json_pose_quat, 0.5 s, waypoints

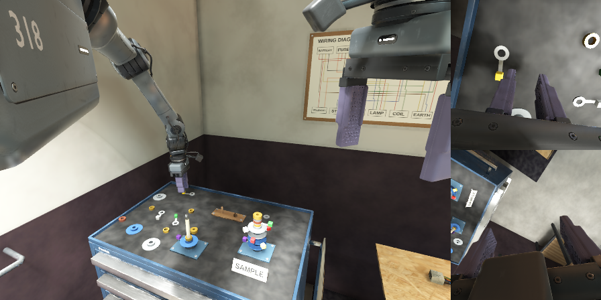R 387 -64 455, 0 0 -100, 0 -100 0, 94. L 244 691 56, 5 -4 -100, -50 -87 1, 30. Base. Camera 149 -244 542, 28 90 -33, 95 -31 -3
{"right": {"position": [0.387, -0.064, 0.455], "rotation": [0.000, 1.000, 0.000, 0.000], "gripper": 0.094}, "left": {"position": [0.244, 0.691, 0.056], "rotation": [0.012, 0.966, -0.257, 0.029], "gripper": 0.030}, "base": [0.000, 0.000, 0.000]}

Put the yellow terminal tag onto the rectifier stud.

{"left": {"position": [0.248, 0.735, 0.040], "rotation": [0.002, 0.966, -0.258, 0.002]}}
